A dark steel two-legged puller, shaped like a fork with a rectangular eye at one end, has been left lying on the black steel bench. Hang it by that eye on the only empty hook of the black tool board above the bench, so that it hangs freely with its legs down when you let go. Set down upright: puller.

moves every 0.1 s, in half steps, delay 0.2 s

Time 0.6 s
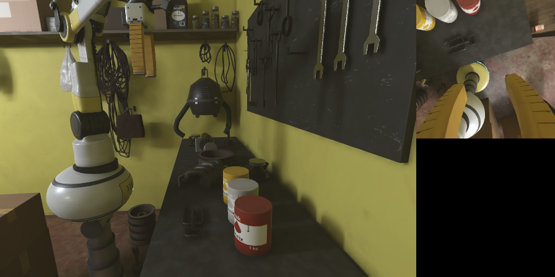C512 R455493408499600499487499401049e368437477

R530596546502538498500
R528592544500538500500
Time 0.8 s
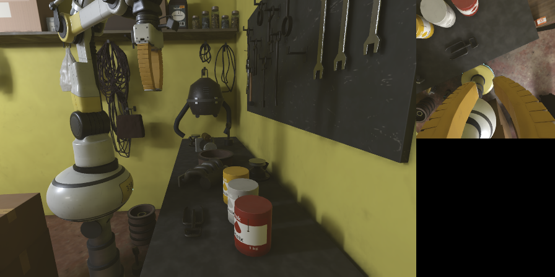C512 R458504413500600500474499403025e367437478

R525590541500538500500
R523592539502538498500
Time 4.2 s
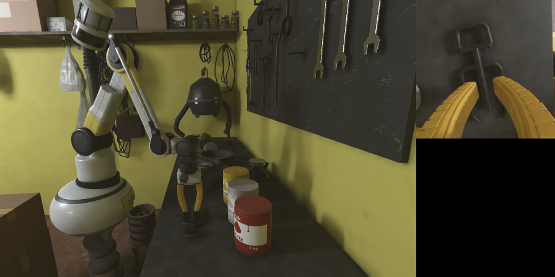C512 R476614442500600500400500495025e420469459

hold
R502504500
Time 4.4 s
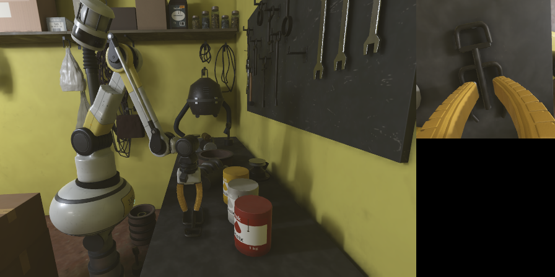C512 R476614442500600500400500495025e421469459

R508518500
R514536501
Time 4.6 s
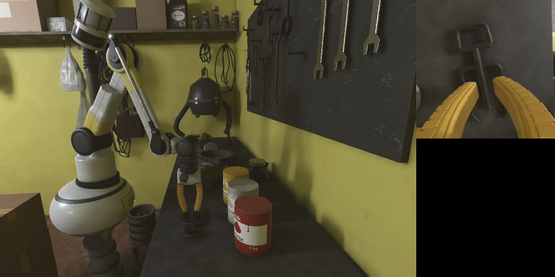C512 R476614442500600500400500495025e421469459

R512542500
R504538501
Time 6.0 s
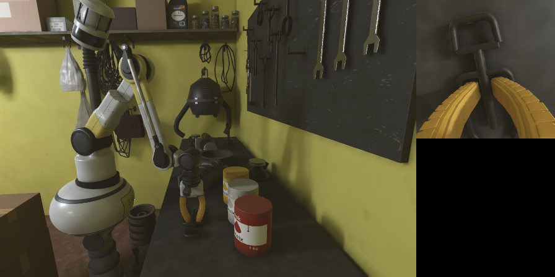C512 R478627442500600500400500495018e432479456

hold
R502508500500500500493
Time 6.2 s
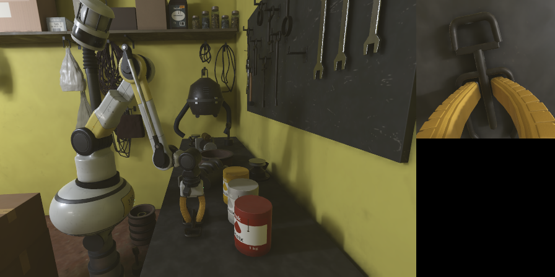C512 R478627442500600500400500495013e432479456

R502508500500500500493
R502508500500500500493
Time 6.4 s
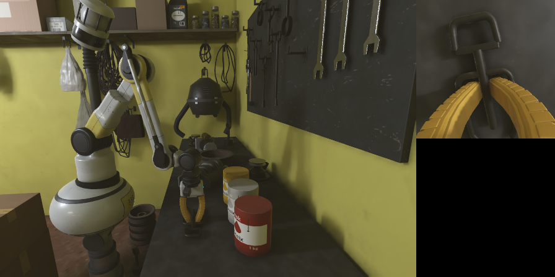C512 R478627442500600500400500495012e432479456

hold
hold
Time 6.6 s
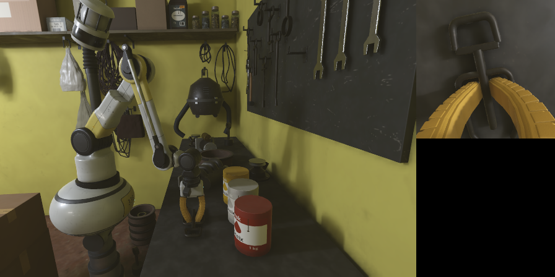C512 R478627442500600500400500495012e432479456

R502506500
hold
hold
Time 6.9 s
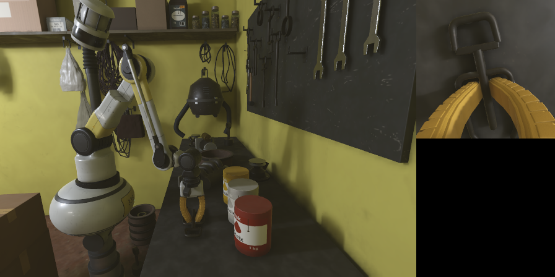C512 R478627442500600500400500495012e432479456

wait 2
R502494500
R502476500
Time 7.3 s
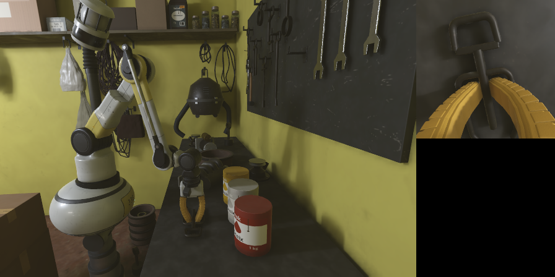C512 R478627442500600500400500495012e432479456

R502452500498496500495
R500428502496494497500
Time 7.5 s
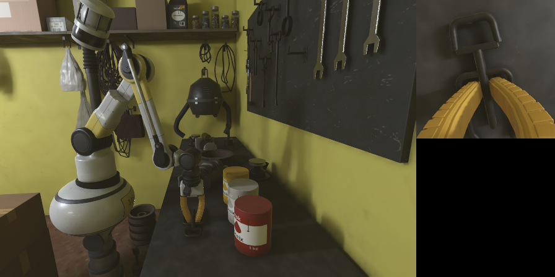C512 R478625442500600500400500495011e431477456

R501406504495488493500
R505396505492484490500
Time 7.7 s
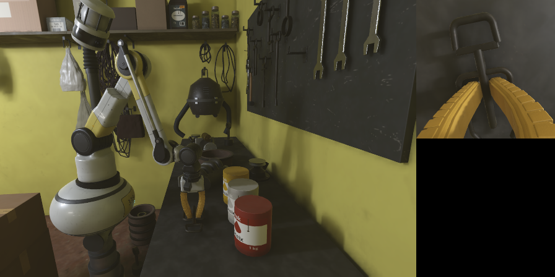C512 R479618442501600499400501492011e425472459

R509392508490480488500
R510392510488476486500
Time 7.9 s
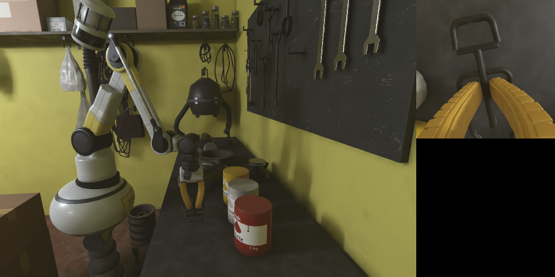C512 R479606442504600497401503486011e414465462

R512394512487474483500
R515394515487472483500
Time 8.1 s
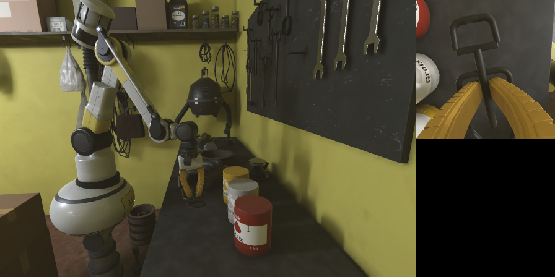C512 R480595443509599493403507477011e403459467

R517398517485470483500
R519404516485470483500
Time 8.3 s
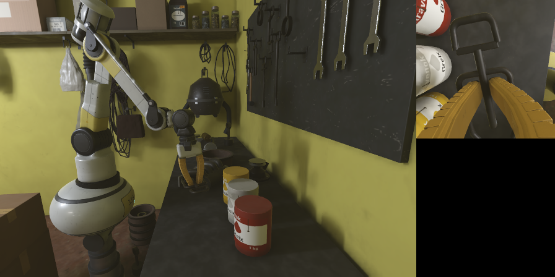C512 R482583445516598490406511467011e390456470

R521408516485470483500
R521410518485470483500
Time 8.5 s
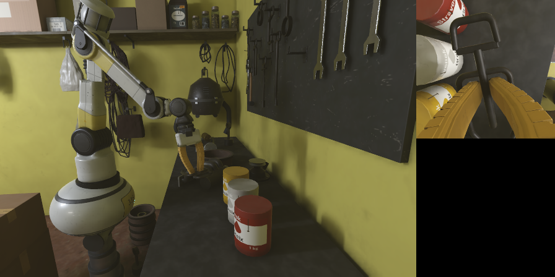C512 R484573447522597486411514456011e380454473

R523416521485470481500
R523420521487470481500
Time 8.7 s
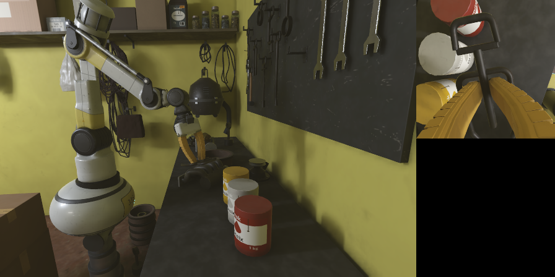C512 R486563449530594484418516445011e371453475

R523424521487470483500
R525426521485470483500
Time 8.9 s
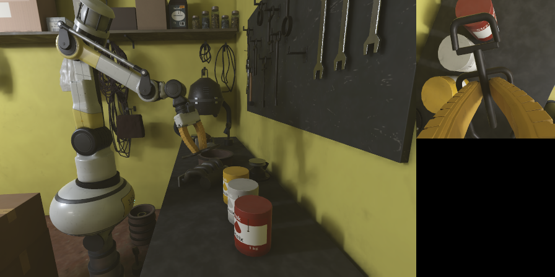C512 R489554451537591483426518435011e364454476

R527428521485470481500
R527428521485470481500
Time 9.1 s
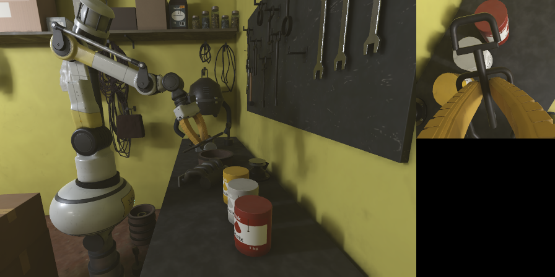C512 R491546453544588483435519426011e359454476

R527432521487470483500
R529434522487468483500
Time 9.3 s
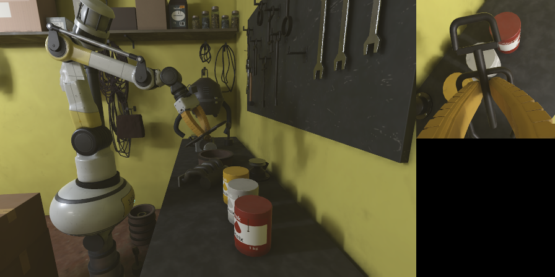C512 R494538456552584484445518419011e355455476

R529436522487470481500
R529436522485470481500
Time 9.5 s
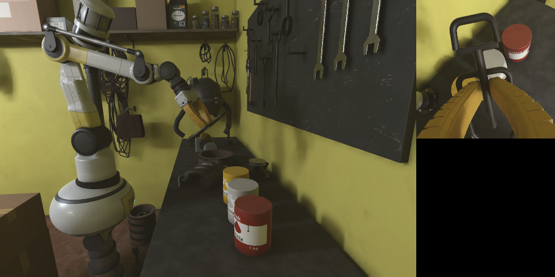C512 R497531458558580486456517412011e352455476

R528438524485470483500
R532438522487470483500
